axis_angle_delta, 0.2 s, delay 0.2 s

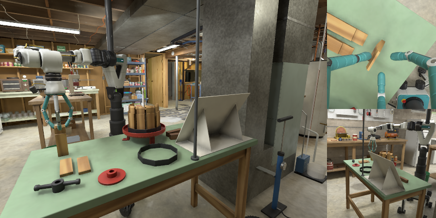R 296 -654 143, 0 -1 -100, -87 50 -1, 41, tips 0 -29 200, 22 13 200, -23 13 200. Base. Camera 1052 -1045 342, -47 86 -18, 88 48 -1

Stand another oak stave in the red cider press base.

position: -0.2 0.1 0.2; rotation: 0.69 0.72 -0.09 0.3; gripper: 2.7; thumb: 0.0 1.0 0.0; index: -0.7 -0.4 0.0; middle: 0.8 -0.4 0.0
base: 0.0 0.0 0.0
